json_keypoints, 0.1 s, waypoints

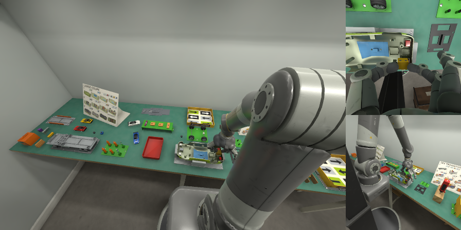R 395 -105 127, 0 -8 -100, -9 -99 8, 20, tips 0 -24 158, 30 95 176, 0 20 160, -30 94 176. Base. Camera 21 163 812, 70 5 -71, 8 -100 0
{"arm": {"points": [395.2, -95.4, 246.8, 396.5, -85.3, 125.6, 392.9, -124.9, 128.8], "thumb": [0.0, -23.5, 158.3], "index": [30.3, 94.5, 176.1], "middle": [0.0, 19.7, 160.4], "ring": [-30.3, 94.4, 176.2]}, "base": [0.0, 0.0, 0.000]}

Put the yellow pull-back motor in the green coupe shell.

{"arm": {"points": [402.9, -79.7, 233.9, 403.8, -75.5, 113.3, 401.0, -100.6, 115.1], "thumb": [0.0, -17.6, 155.7], "index": [30.3, 94.1, 176.3], "middle": [0.0, 8.8, 155.3], "ring": [-30.3, 94.3, 176.3]}, "base": [0.4, 0.0, -0.001]}
